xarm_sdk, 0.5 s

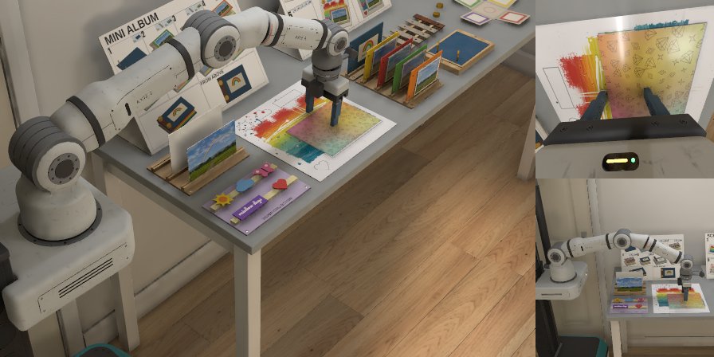R 796 -44 20, 0 4 -100, 5 -100 -4, 68. Base. Camera -566 -1176 1286, 55 53 -64, 70 -71 1
arm.set_servo_cartesian([796.1, -43.8, 19.9, -177.7, -0.1, 3.1])
arm.set_gripper_position(526)
base.move(0.0, 0.0, 0.0)

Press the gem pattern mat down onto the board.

arm.set_servo_cartesian([795.7, -42.7, 8.1, -177.6, 0.2, 3.2])
arm.set_gripper_position(524)
base.move(0.1, 0.0, 0.0)
